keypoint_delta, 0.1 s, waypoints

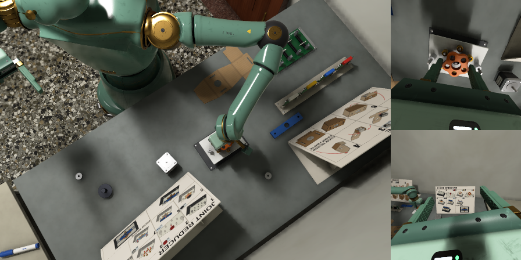R -417 722 229, 66 14 -74, -70 -22 -68, 110. L 101 1147 222, -1 100 0, -83 -1 -56, 60. Base. Camera 1241, 0 98 22, 100 0 0

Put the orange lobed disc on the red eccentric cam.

R500500500 L501505500510500506491500494 B499500500
